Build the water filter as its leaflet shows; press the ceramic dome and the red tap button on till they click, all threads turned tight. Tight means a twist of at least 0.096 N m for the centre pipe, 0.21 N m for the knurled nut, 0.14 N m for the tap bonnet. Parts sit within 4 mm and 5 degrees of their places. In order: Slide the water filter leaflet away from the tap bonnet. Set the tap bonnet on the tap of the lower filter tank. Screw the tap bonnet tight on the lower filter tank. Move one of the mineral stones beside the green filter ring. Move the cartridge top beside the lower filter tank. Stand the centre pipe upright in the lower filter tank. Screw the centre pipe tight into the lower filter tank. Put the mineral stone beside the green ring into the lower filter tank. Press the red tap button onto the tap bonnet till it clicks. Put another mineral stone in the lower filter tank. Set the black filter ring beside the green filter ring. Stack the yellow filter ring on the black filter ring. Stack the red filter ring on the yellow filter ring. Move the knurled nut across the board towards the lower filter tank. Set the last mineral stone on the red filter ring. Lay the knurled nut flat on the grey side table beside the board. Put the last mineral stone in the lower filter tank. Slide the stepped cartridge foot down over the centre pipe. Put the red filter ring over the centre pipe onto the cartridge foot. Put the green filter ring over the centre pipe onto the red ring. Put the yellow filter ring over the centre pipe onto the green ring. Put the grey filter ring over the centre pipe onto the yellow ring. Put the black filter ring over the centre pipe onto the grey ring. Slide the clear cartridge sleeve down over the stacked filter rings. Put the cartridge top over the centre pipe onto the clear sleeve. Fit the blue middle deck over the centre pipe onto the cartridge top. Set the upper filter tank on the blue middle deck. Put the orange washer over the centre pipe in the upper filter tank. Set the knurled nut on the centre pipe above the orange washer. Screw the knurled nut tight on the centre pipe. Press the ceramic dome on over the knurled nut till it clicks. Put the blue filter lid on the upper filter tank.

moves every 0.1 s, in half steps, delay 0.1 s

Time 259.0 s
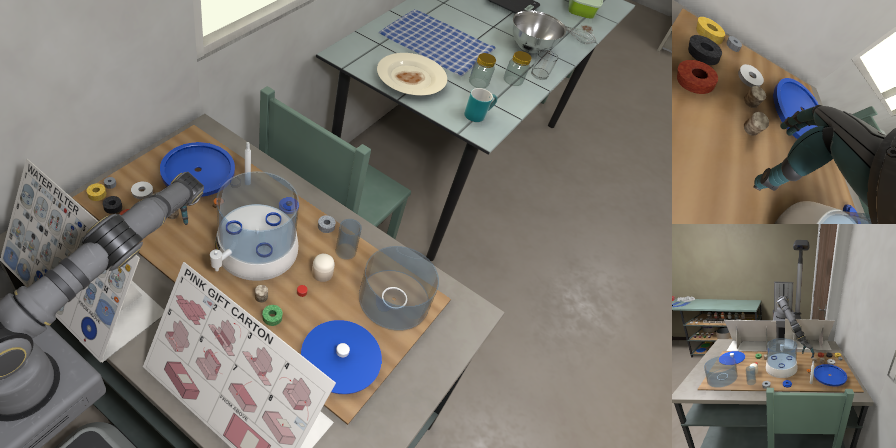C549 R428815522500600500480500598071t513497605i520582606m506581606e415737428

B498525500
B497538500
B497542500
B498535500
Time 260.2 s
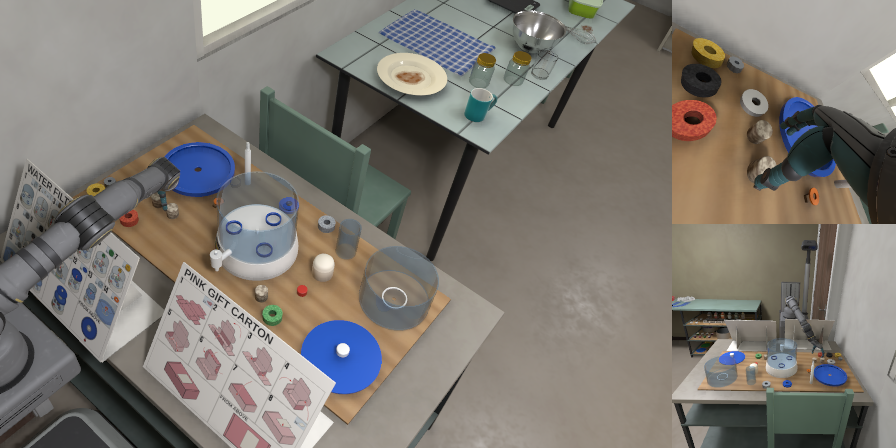C549 R412815533500600500480500598071t513497605i520582606m506581606e399737439

B500507500
B500508500
B499508500
B499509499
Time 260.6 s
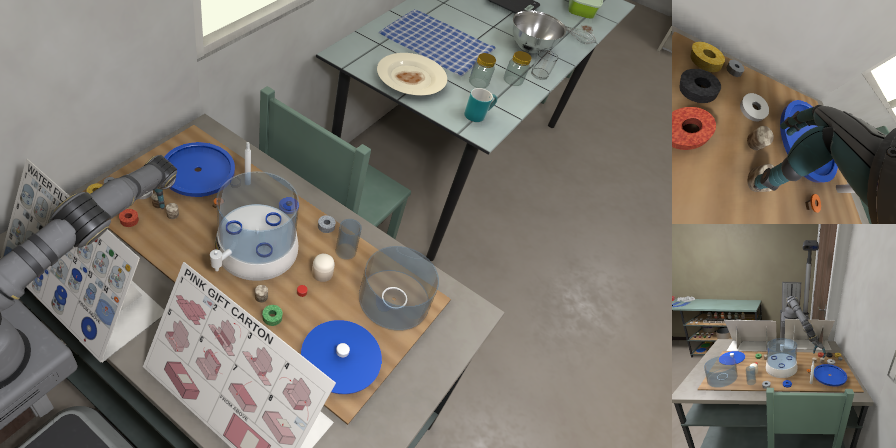C549 R409815535500600500480500598071t513497605i520582606m506581606e397737441

B499510499
B499510500
B499510500
B499511500
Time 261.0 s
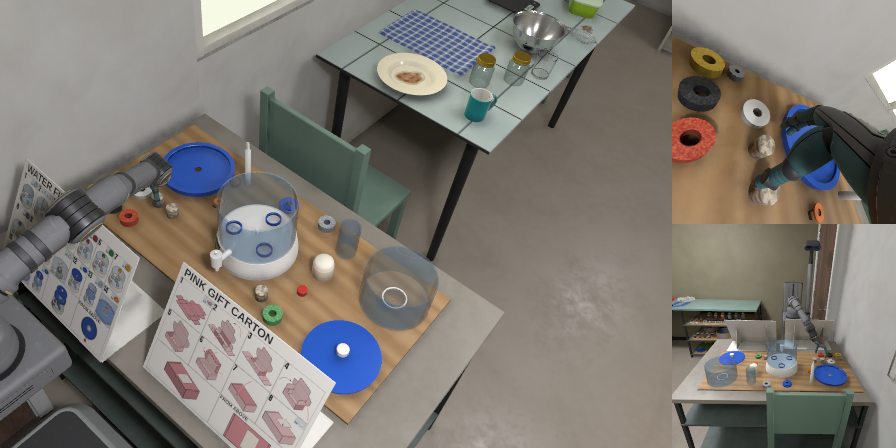C549 R406815537500600500480500598071t513497605i520582606m506581606e394737443

B500511500
B500511500
B499511500
B499512500
